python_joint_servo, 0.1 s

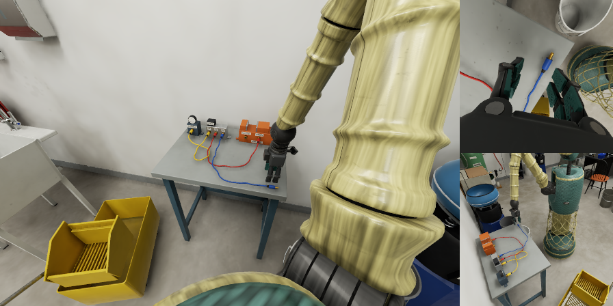R joints 164 24 -39 136 -32 -13 122, 405 -539 81, 8 -5 -100, -70 71 -9, 56. Torso joints 619. Base. Head -40 39. Camera 115 -56 628, 60 -50 -63, -64 -77 0
arm.servo_j([2.864, 0.412, -0.674, 2.382, -0.552, -0.223, 2.128])
arm.gripper.move(0.056)
torso.move(0.619)
base.move(0.000, 0.000, 0.000)
head.move(-0.697, 0.681)

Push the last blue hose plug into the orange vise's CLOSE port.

arm.servo_j([2.868, 0.412, -0.700, 2.401, -0.565, -0.229, 2.185])
